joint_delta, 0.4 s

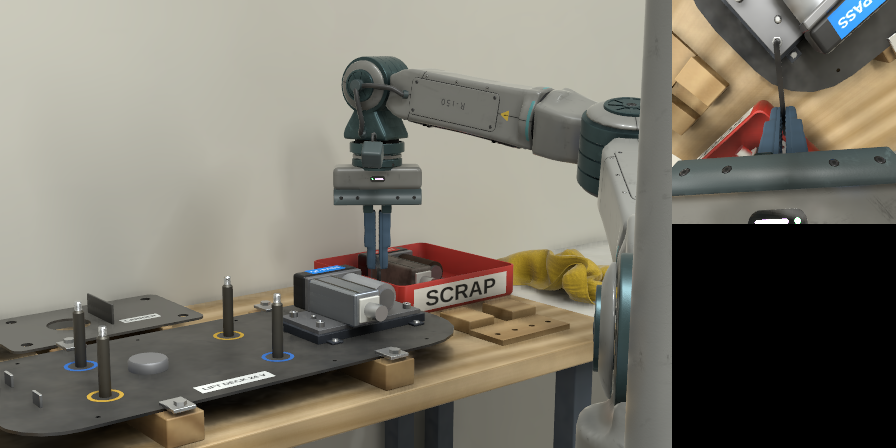R joints 44 76 93 66 103 -99 -126, 678 -120 883, -3 1 -100, 50 86 0, 4. Torso joints 409. Camera -495 608 1192, 85 -49 -19, -49 -87 0

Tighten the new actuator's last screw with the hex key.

R563485497580507525780496
